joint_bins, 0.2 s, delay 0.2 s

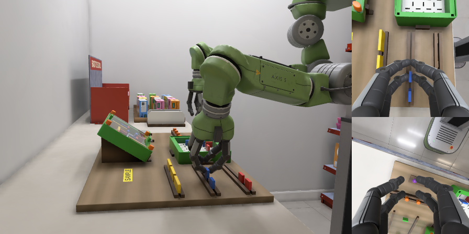R joints 20 -23 97 40 120 148 -10, 460 -334 115, 0 0 -100, -34 94 0, 23, tips 18 -20 147, 18 19 146, -18 19 147, -18 -19 147. L joints 12 5 66 30 75 -134 43, 565 193 62, 0 -42 -91, -100 1 0, 0, tips 18 6 146, 18 -7 146, -18 -9 147, -18 10 147. Torso joints 742. Base. Camera 749 858 277, -16 -98 -15, -99 16 2

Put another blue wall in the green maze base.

128 128 128 128 128 128 128 47 128 128 128 128 128 128 128 128 128 128 128 128 119 120 140 128 129 128 139 0 128 129 128 128 128 128 128 128 128 128 128 128 128 128 128 128
